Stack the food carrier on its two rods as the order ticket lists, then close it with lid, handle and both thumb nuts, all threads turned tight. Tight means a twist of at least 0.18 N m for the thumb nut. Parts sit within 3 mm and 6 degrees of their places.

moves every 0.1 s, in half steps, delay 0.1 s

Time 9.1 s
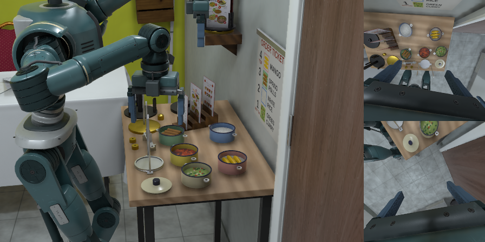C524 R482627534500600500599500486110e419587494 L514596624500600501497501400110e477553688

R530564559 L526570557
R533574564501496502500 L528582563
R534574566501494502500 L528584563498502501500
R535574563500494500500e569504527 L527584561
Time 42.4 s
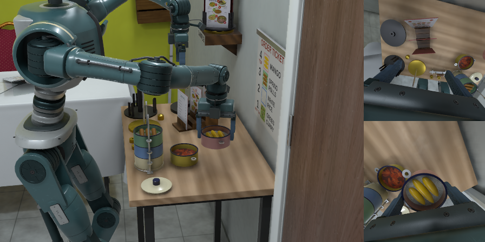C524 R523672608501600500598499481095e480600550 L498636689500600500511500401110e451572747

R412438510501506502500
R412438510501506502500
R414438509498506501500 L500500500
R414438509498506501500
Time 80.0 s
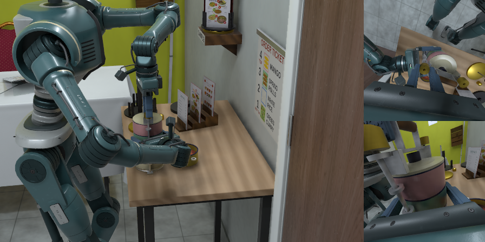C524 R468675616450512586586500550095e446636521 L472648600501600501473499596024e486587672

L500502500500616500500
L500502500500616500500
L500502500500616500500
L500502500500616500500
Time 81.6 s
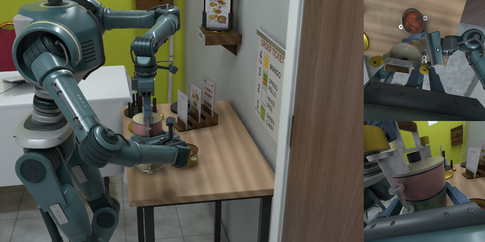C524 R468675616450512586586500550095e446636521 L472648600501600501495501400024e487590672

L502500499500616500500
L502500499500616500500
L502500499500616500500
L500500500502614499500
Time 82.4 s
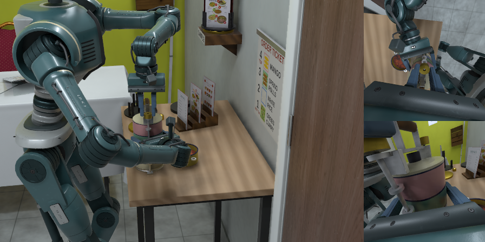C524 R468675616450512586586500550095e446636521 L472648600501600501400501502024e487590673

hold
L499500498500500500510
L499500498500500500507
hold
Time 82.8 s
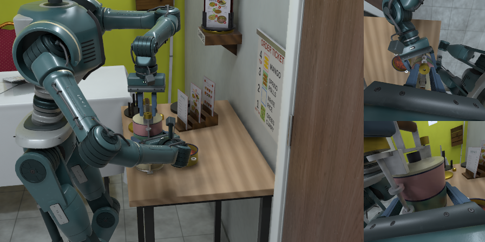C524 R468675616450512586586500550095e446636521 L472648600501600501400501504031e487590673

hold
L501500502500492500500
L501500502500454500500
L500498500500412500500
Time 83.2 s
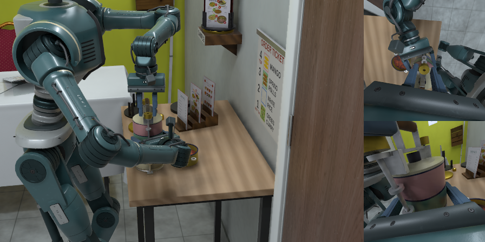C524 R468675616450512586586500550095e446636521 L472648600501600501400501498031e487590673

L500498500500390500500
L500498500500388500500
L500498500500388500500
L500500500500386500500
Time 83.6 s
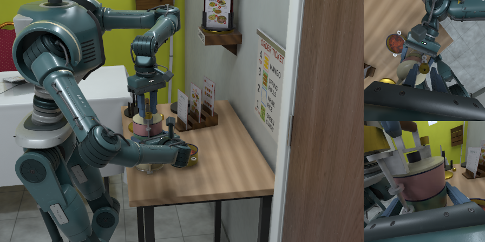C524 R468675616450512586586500550095e446636521 L472648600501600501430501428031e487590673

L500500500500386500500
L500500500500386500500
L500500500500386500500
L500500500500386500500
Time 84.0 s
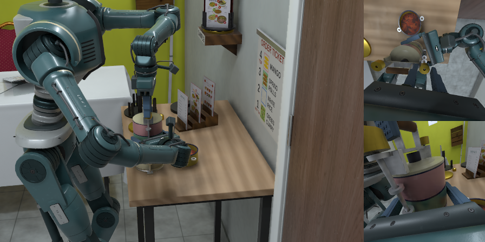C524 R468675616450512586586500550095e446636521 L472648600501600501506501400031e487589672

L500500500500388500500
L500500500499386498500
L499500498499386498500
L500500500498386501500
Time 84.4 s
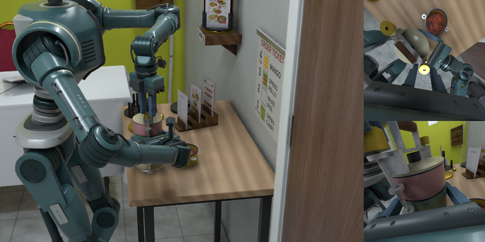C524 R468675616450512586586500550095e446636521 L472648600502600501578499437031e486589672

L500500500498386501500
L500500500500386500500
L500500500500386500500
L500500500500386500500
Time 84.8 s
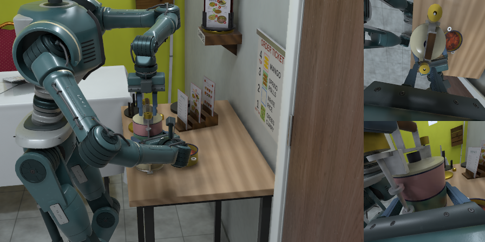C524 R468675616450512586586500550095e446636521 L472648599501600501599499515031e487588672

L500500500500386500500
L500500500500386500500
L500500500500386500500
L500500500500386500500
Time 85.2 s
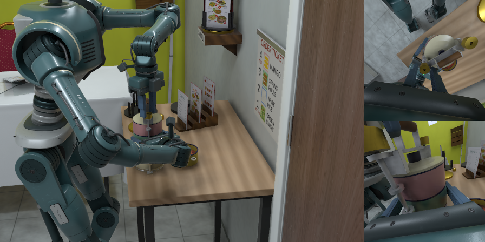C524 R468675616450512586586500550095e446636521 L472648599501600501556499583031e486588672

L500500500500386500500
L500500500500388500500
L500502500500388500500e498486497
L500502500500386500500
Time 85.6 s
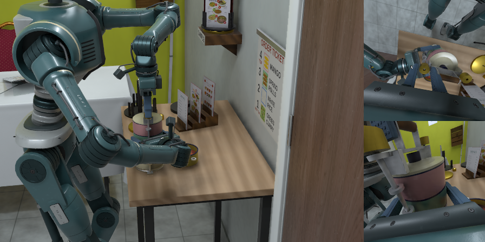C524 R468675616450512586586500550095e446636521 L472648599501600501477499597031e486587672

L500502500500386500500
L500502500500394500500
L500502500500432500500
L500500500500474500500
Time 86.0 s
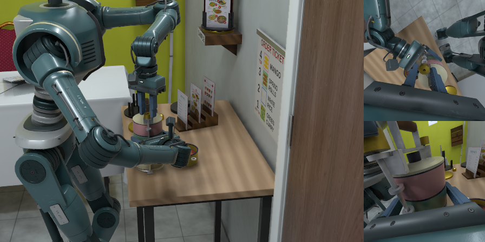C524 R468675616450512586586500550095e446637521 L472648599501600501415500553031e486584672

hold
hold
L500500500500502500488
hold
hold
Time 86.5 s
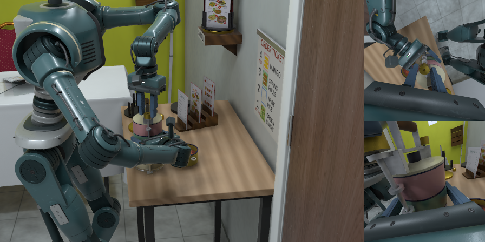C524 R468675616450512586586500550095e446637521 L472648599501600501413501549031e486584672

hold
L500500500500508500500
L500500500500546500493
L500500500500588500500
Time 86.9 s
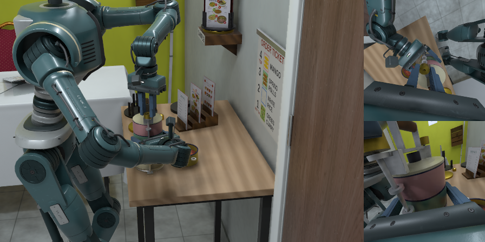C524 R468675616450512586586500550095e446637521 L472648599501600501414500551024e486584672

L500500500500610500500
L500500500500614500500
L500500500500614500500
L500500500500614500500
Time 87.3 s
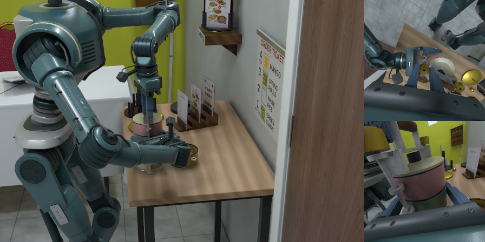C524 R468675616450512586586500550095e446637521 L472648600501600501460500591024e486586672

L500500500500616500500
L500500500500614500500
L500500500500614500500
L500500500500614500500
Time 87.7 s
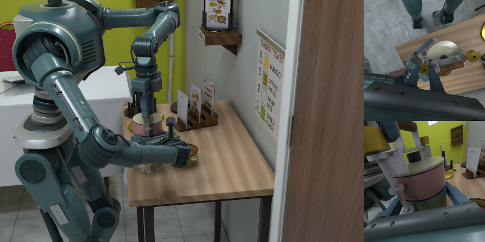C524 R468675616450512586586500550095e446637521 L472648600501600501550499587024e486587672

L500500500502614499500
L500500500502616499500
L500500500500616500500
L500500500500616500500
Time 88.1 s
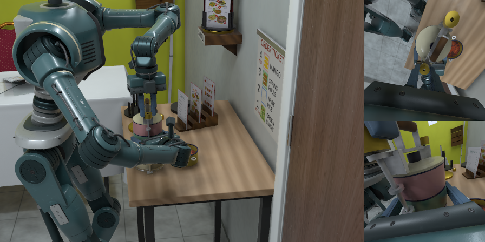C524 R468675616450512586586500550095e446637521 L472648600501600501598499521024e486588673

L500500500502614499500
L500500500500614500500
L500500500500616500500
L500500500500616500500
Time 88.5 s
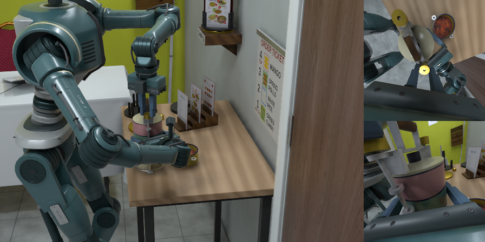C524 R468675616450512586586500550095e446637521 L472648600501600501581500442024e486589672

L500500500500614500500
L500500500500616500500
L500500500500616500500
L500500500500614500500
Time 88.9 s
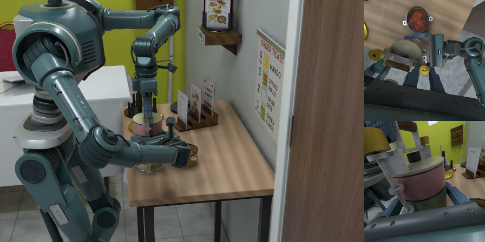C524 R468675616450512586586500550095e446637521 L472648600501600501510501401024e487590672

L500502500500614500500
L500502500500614500500
L500502500500616500500
L500502500500614500500
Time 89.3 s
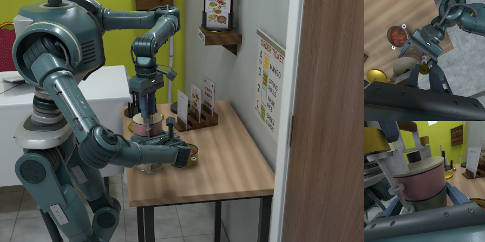C524 R468675616450512586586500550095e446637521 L472648600501600501433501426024e487590672

L500502500500614500500
L500502500500608500500
L500502500500568500500
L500502500500526500504
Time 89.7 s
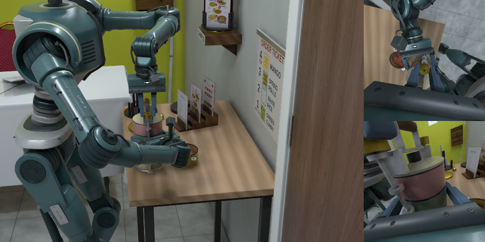C524 R468675616450512586586500550095e446637521 L472648599501600501400501498024e487591673

hold
hold
hold
hold
L500502500500500500510
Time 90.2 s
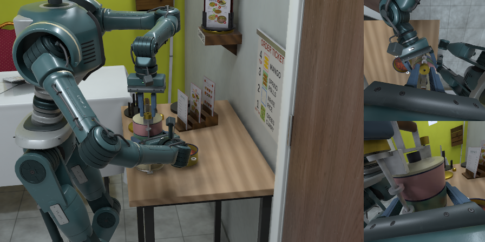C524 R468675616450512586586500550095e446637521 L472648599501600501400501509024e487591673

L500502500500500500507
hold
hold
L500498500500476500500
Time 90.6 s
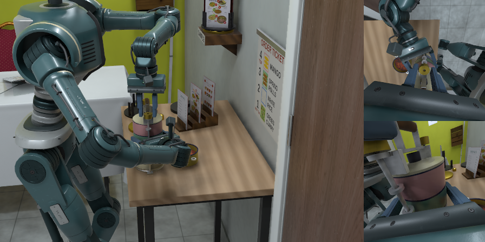C524 R468675616450512586586500550095e446637521 L472649600501600501400501510031e487591673

L500498500500434500500
L500496500500404500500
L500496500500396500500
L500498500500394500500
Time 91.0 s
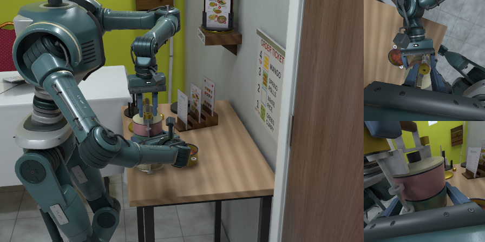C524 R468675616450512586586500550095e446637521 L472648600501600501405501469031e487590673

L500500500500392500500
L500500500500392500500
L500500500500394500500
L500500500500394500500
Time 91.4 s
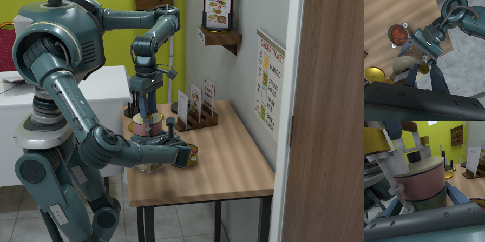C524 R468675616450512586586500550095e446637521 L472648600501600501454501411031e487590672

L500500500500392500500
L500500500499392498500
L500500500499394498500
L500500500498394501500
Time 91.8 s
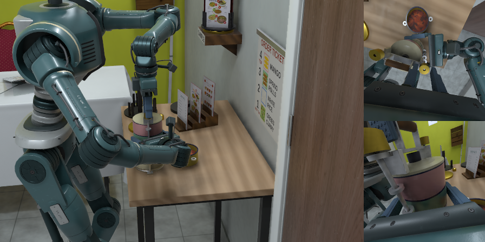C524 R468675616450512586586500550095e446637521 L472648600501600501530501405031e486589672

L500500500498392501500
L500500500500392500500
L500498500500394500500
L500498500500394500500
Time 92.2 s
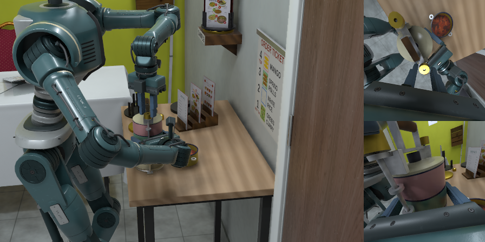C524 R468675616450512586586500550095e446637521 L472648600501600501588499453031e487589672

L500500500500394500500
L500500500500392500500
L500500500500392500500
L500500500500394500500
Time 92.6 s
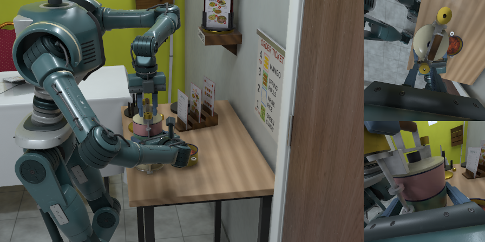C524 R468675616450512586586500550095e446637521 L472648599501600501596499529031e486588672

L500500500500394500500
L500500500499394498500
L500500500499394498500e498484497
L500500500500392500500
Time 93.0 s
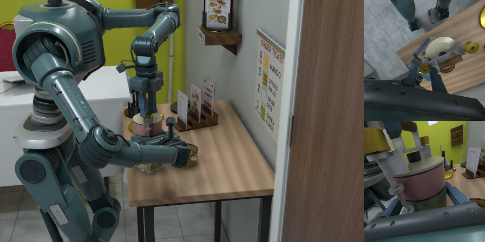C524 R468675616450512586586500550095e446637521 L472648599501600501548499588031e486587672

L500500500500392500500
L500500500500394500500
L500502500500394500500
L500502500500394500500
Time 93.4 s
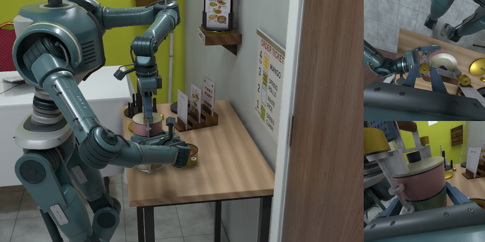C524 R468675616450512586586500550095e446637521 L472648600502600501472499596031e486585672

L500502500500392500500
L500502500500416500500
L500500500500458500500
hold
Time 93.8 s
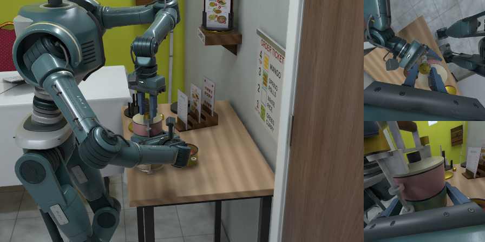C524 R468675616450512586586500550095e446637521 L472648599501600501415500553031e486584672

hold
hold
L500500500498500501488
hold
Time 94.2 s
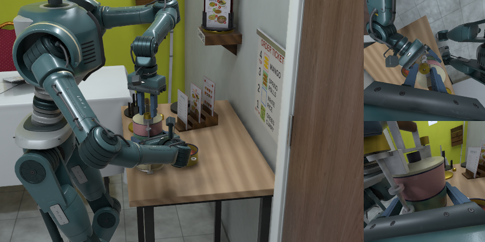C524 R468675616450512586586500550095e446637521 L472648599501600501413500549031e486583672

L500500500500500500500
hold
L500500500500526500500
L500500500500570500492
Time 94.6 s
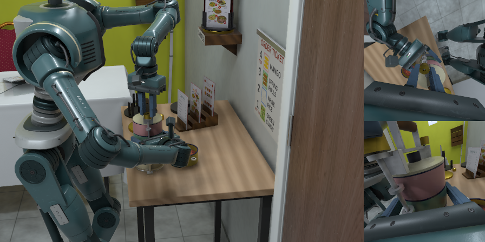C524 R468675616450512586586500550095e446637521 L472648600501600501414500550025e486584672

L500500500500602500500
L500500500500612500500
L500500500500614500500
L500500500500614500500
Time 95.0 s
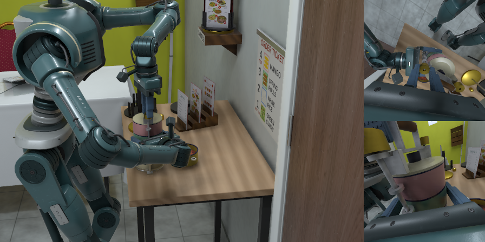C524 R468675616450512586586500550095e446637521 L472648600501600501469500595025e486585672

L500500500500614500500
L500500500500616500500
L500500500500616500500
L500500500500614500500
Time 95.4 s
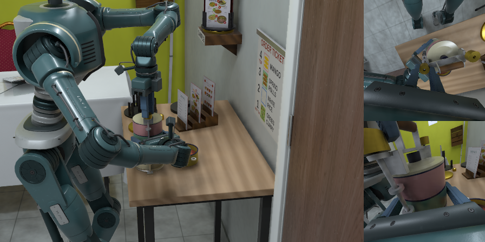C524 R468675616450512586586500550095e446637521 L472648600501600501550499587025e486586672

L500500500500614500500
L500502500500614500500
L500502500500614500500
L500502500502614499500
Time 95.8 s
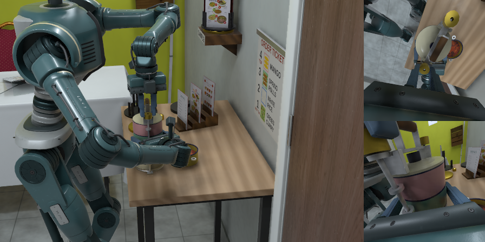C524 R468675616450512586586500550095e446637521 L472648600501600501598499521025e486588672

L500502500502616499500
L500502500500616500500
L500502500500616500500
L500502500500614500500
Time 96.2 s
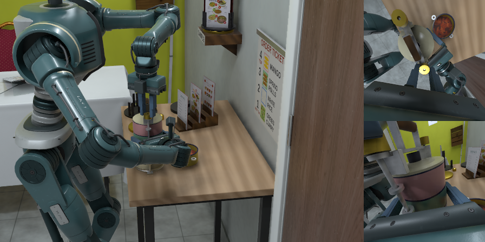C524 R468675616450512586586500550095e446637521 L472648600501600501581500441025e486589672

L500502500500614500500
L500502500500614500500
L500502500500616500500
L500502500500614500500
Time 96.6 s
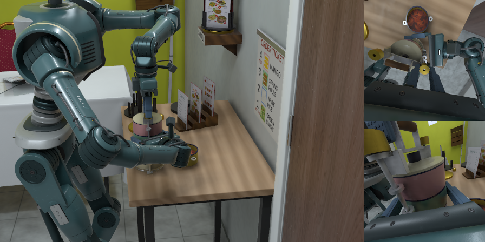C524 R468675616450512586586500550095e446637521 L472648600501600501511501401025e487589672

L500502500500614500500
L500502500500614500500
L500502500500614500500
L500502500500614500500
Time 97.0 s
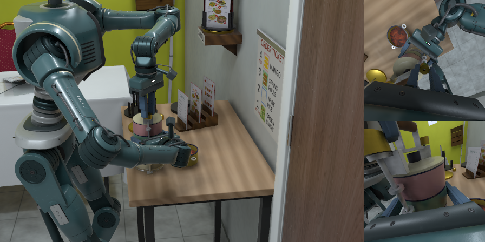C524 R468675616450512586586500550095e446637521 L472648600501600501434501425025e487590673

L500502500500616500500
L500502500502616499500
L500502500502590499500
L500502500500546500500
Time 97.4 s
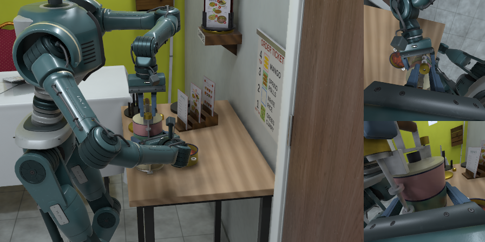C524 R468675616450512586586500550095e446637521 L472648600501600501400501498025e487591673

hold
hold
hold
L500502500500500500510
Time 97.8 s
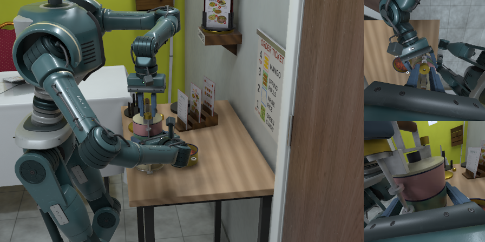C524 R468675616450512586586500550095e446637521 L472648600501600501400501509025e487591673

L500502500500500500506
hold
hold
L500498500500476500500
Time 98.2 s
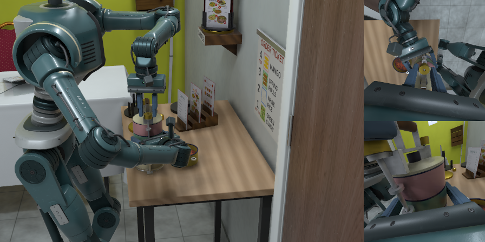C524 R468675616450512586586500550095e446637521 L472649600501600501400501509031e487591673

L500498500500434500500
L500496500499404498500
L500498500500394500500
L500498500500394500500
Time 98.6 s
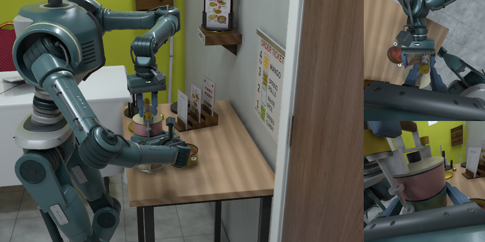C524 R468675616450512586586500550095e446637521 L472648600502600501408502461031e487590673

L500500500500392500500
L500500500500392500500
L500500500500392500500
L500500500500394500500
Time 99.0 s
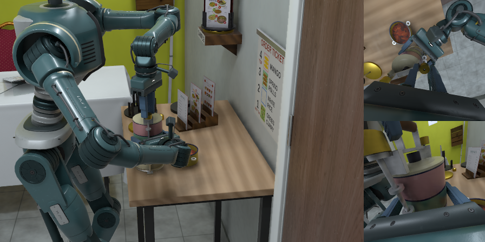C524 R468675616450512586586500550095e446637521 L472648600501600501463502407031e487590672

L500500500500394500500
L500500500498392501500
L500498500499394498500
L500498500500394500500
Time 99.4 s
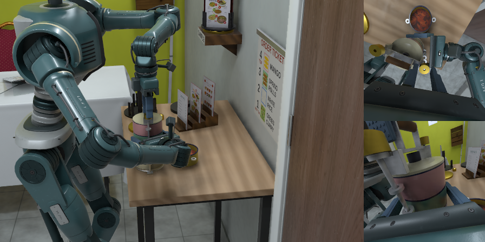C524 R468675616450512586586500550095e446637521 L472648600501600501539500408031e487589672

L500500500500392500500
L500500500500392500500
L500500500499394498500
L500500500499394498500
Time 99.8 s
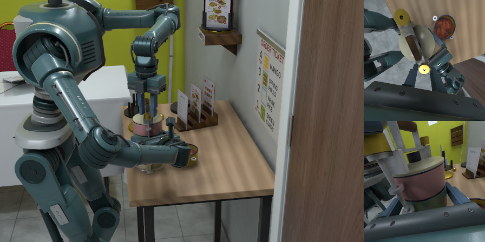C524 R468675616450512586586500550095e446637521 L472648600501600501593499462031e486589672

L500500500500392500500
L500500500500392500500
L500500500500394500500e499488498
L500500500500394500500
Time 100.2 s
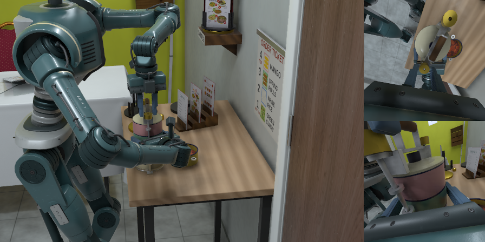C524 R468675616450512586586500550095e446637521 L472648600501600501592498538031e486588672

L500500500500392500500
L500500500499392498500
L500500500499394498500
L500500500500394500500
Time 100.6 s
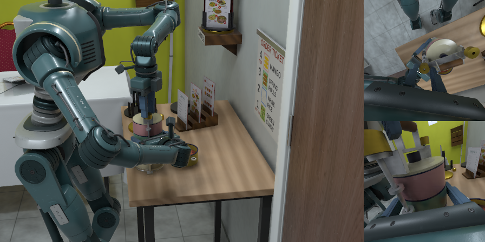C524 R468675616450512586586500550095e446637521 L472648600502600501538498592031e486586672

L500500500498392501500
L500500500500394500500
L500500500500394500500
L500502500500392500500
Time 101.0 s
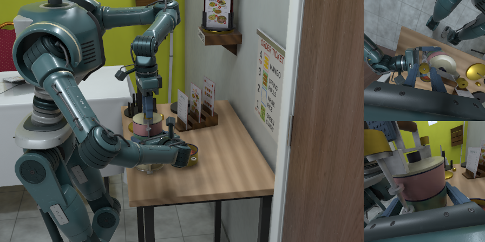C524 R468675616450512586586500550095e446637521 L472648600501600501463499593031e486585672

L500502500500392500500
L500502500500418500500
L500500500500458500500
hold
